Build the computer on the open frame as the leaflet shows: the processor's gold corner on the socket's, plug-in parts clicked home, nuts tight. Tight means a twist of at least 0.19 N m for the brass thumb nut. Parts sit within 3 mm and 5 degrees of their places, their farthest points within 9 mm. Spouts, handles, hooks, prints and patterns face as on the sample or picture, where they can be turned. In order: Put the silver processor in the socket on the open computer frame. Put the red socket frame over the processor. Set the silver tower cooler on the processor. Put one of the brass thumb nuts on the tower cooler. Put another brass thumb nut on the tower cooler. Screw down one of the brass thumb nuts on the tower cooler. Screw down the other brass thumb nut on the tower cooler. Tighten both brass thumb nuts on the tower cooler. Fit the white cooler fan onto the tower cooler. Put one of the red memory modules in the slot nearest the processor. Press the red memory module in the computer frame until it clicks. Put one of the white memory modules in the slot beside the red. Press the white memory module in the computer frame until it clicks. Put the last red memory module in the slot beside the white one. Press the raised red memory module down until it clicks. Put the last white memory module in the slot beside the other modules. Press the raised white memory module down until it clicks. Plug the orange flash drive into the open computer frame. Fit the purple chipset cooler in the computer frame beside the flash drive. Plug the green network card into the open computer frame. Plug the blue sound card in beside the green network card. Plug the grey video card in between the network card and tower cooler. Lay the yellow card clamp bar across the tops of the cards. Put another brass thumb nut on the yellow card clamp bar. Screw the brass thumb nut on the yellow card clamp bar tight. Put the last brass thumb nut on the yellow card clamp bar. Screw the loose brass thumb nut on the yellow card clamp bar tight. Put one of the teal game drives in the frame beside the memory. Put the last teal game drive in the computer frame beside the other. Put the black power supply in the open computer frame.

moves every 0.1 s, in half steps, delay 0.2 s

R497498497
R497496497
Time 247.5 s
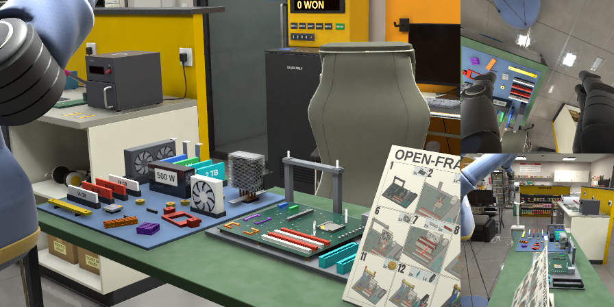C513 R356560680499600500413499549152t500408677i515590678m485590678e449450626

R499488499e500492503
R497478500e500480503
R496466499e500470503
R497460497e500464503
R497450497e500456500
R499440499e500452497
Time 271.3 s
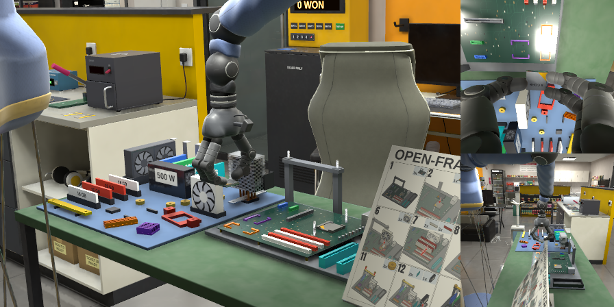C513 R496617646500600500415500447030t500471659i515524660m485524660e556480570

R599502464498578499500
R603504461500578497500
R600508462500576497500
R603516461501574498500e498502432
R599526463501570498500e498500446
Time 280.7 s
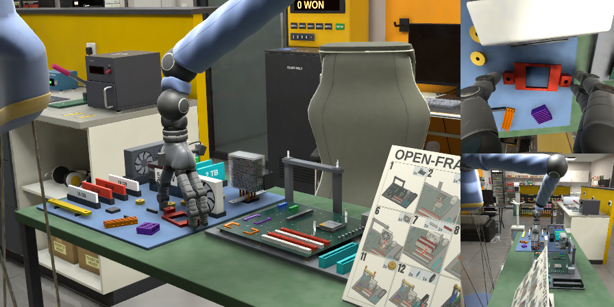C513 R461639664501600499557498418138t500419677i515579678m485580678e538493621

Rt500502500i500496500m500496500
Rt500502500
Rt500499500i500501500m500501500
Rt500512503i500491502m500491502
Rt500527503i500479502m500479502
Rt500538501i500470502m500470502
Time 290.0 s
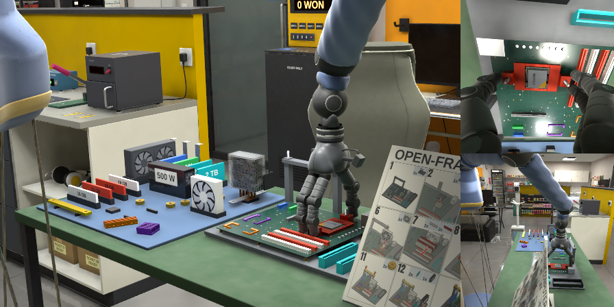C513 R549634627500600498427498432135t500417676i515575679m485575679e557484541

Ri500510498m500510499
R494498495i500510497m500510498
Ri500510497
Ri500510497m500510497
R494496495i500510497m500510497
R494494495i500510497
R494490495i500510497m500510497
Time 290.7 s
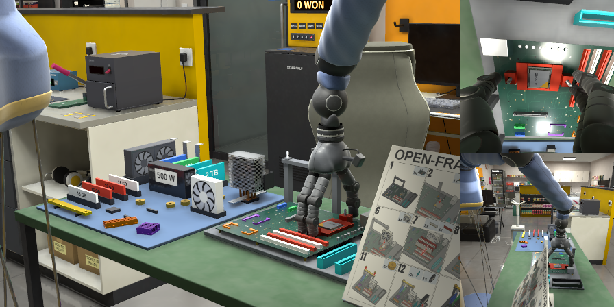C513 R549634627500600498427499432138t500418677i515578679m485578679e557484541

R494488495i500510497m500509497
Ri500504498m500509496
Ri500495501m500497500
Ri500493502m500494502
Ri500494502m500494502
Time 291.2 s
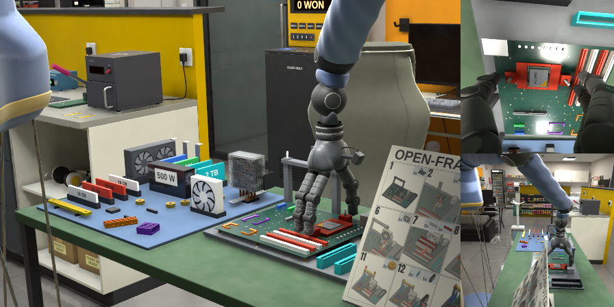C513 R548633626500600498427499432146t500418677i515587676m485587676e557484540

Rm500496501
hold
R493482500500496500500
R488456503500488500500
R473438510501478498500
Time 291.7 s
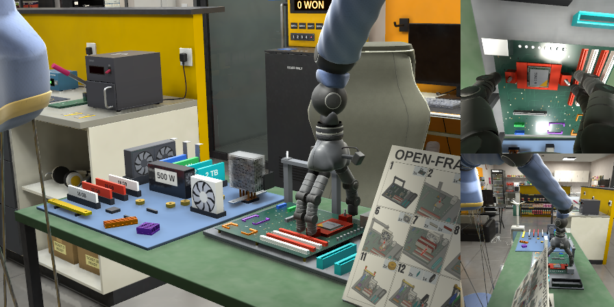C513 R548633627500600498427499432139t500418677i515580678m485580678e557484540

R454432518501468498500e501482506
R439440525500464500500t500507500i500492500m500491500
R433450530500462500500t500510500i500489500m500487500
R435462531497462500500t500509499i500489499m500488500
R437466535499462502500t500507499i500489499m500494500
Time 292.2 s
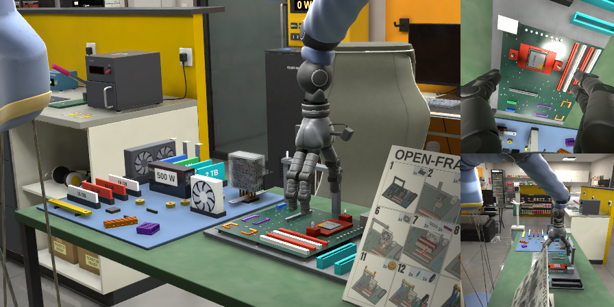C513 R538618631501600499446500416131t500422677i515576678m485575678e557480541

R443466540500462500500t500505500i500495500m500494500
R451466543500464500500t500506500i500495500m500495500
R456466547500462500500t500500501i500495501
R462466552499462502500t500512501i500485500m500487500e497484558
R467470558500462500500t500503500i500499500m500499500e497484562
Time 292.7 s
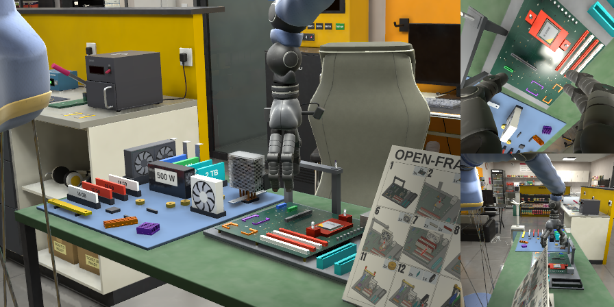C513 R524610642501600499477499403108t500433677i515563678m485563678e557478554

R471474560502464501500t500504499i500499500m500497500e495482561
R473480560502464501500t500497499i500507500m500505500e492492561
R475480561500464500500e493490560
R474488563500462500500t500499500e489492569
R474490565500462500500
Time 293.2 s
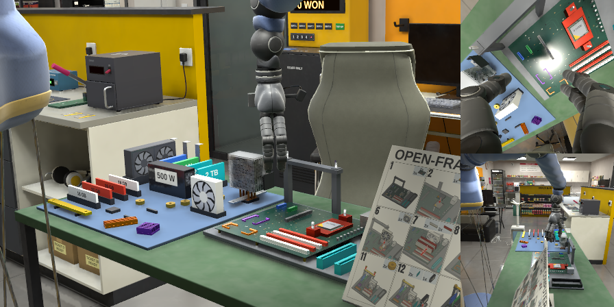C513 R517604657501600500511500401100t500437677i515560678m485560678e556473571

R475496568502462501500
R475498571502462501500
R474500573502464501500
R473502577500464500500
R474502580500464500500
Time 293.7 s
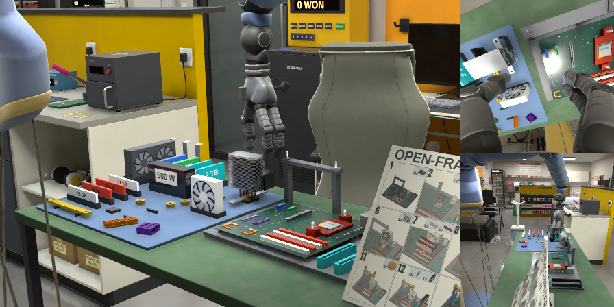C513 R511603676500600500545500411102t500437677i515562678m485561678e552472590

R472502581503466500500e470496577
R477502572503472500500
R480502557502480501500
R486498537500488500500
R492500514
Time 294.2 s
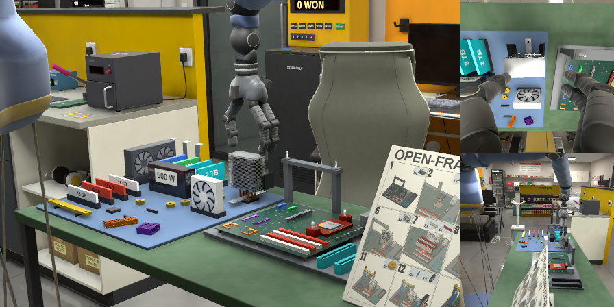C513 R505605696500600500569500427102t500437677i515562678m485561678e544471609

R496498502
hold
hold
R497504500
R496514502
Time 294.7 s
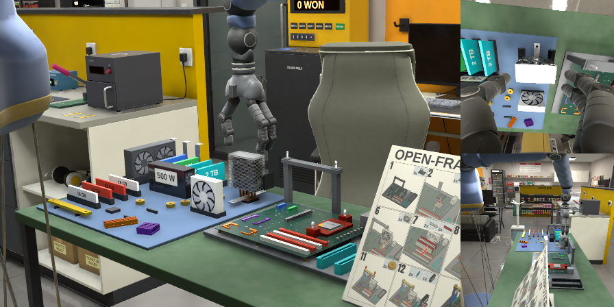C513 R504605699500600500571500430102t500437677i515562678m485561678e543471611

R496526502
R497532500
R497532498502498501500
R497526498
R497518498
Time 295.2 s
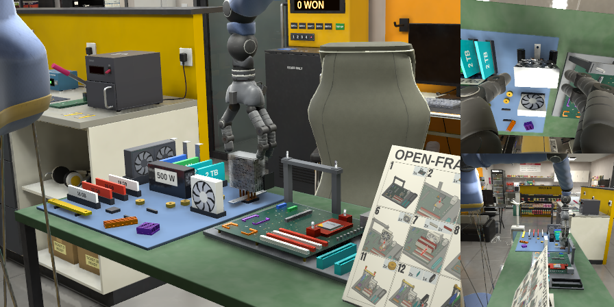C513 R504610700500600500571500430102t500437677i515562678m485561678e543474613

R496512499
R496508499
R497504500
hold
hold
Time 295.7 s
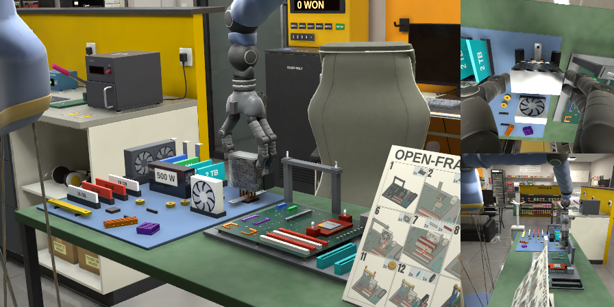C513 R504616700500600500572501430102t500437677i515562678m485561678e542477614

Rt500506500i500496500m500495500
Rt500507500i500495500
Ri500495500m500495500
Rt500502500i500495500m500495500
Rt500496500i500495500m500495500
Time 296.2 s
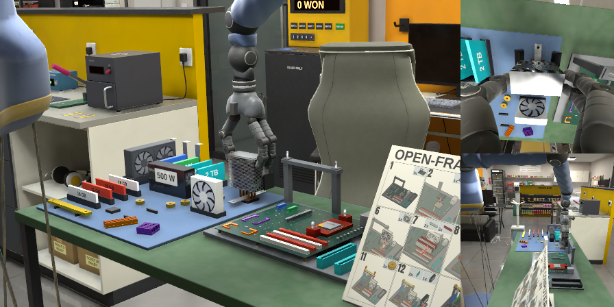C513 R504616700500600500572501430093t500442677i515558678m485557678e542477614

Rt500504500i500495500m500494500
Rt500519499i500486499m500485499
Rt500533495i500476497m500476497
Rt500533495i500475497m500474497
R497492498i500473496m500472496
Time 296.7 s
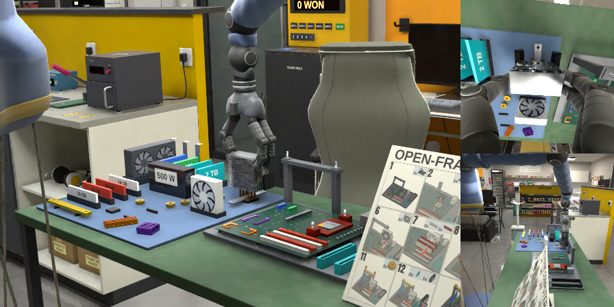C513 R504616700499600501572501430086t500445677i515553678m485553678e542477614

R497486498t500526497i500479498m500478498
R498478499t500520498i500483499m500482499
R498472499t500516499i500486499m500485499
R497466498t500514499i500488499m500487499
R497460498m500486499
R497470500t500515499i500487499
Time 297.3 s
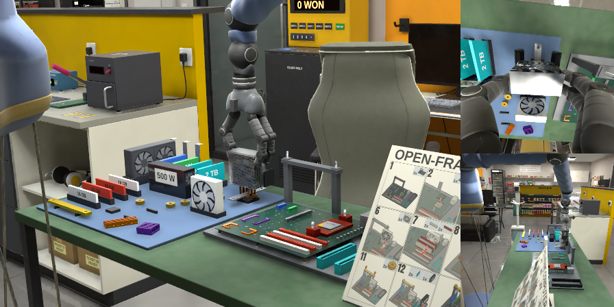C513 R504614700499600501572501430086t500444677i515553678m485553678e543476613

Rt500516499i500486499m500485499
hold
hold
R497494498
hold
